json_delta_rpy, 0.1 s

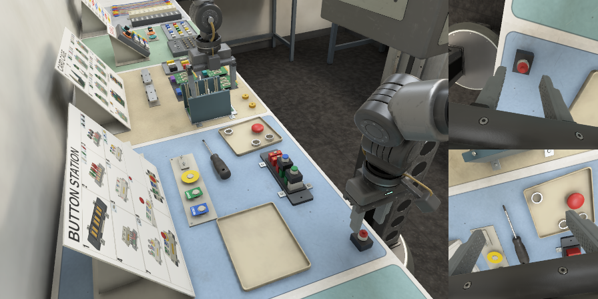R 467 -196 171, 0 0 -100, -100 7 0, 110. L 335 323 76, 0 0 -100, 100 -4 0, 46. Base. Camera 723 616 617, -25 -74 -62, -92 37 -8

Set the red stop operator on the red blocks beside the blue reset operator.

{"left": {"position": {"x": -0.1, "y": -0.3, "z": -11.0}}}
